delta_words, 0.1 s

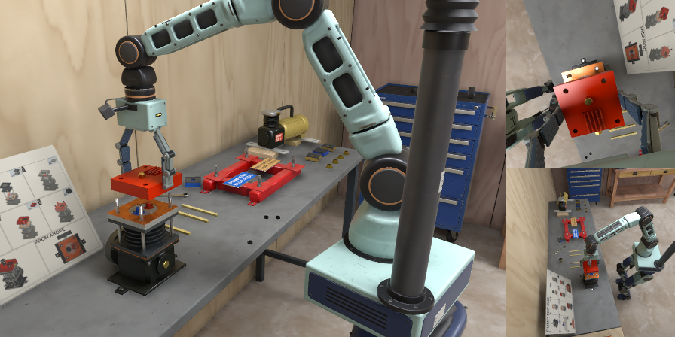R -237 364 934, 0 100 0, -87 0 50, 112. Base. Camera 605, 1 34 94, 100 -2 0

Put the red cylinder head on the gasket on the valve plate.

R left 5 near 15 tipaway 0 close 12 B500500500
